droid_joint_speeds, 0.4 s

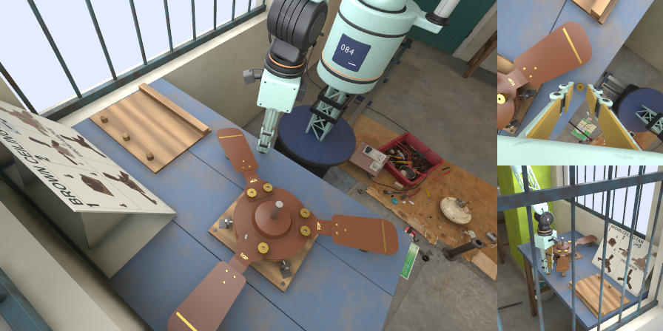R joints 0 49 112 0 20 -115, 751 -5 57, 1 0 -100, -91 -42 0, 36. Torso joints 158. Camera 1220 199 610, -53 -27 -81, -59 80 12

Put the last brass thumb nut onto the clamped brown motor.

[0.00, 0.06, -0.01, 0.00, -0.06, 0.00, 0.79, 0.000]
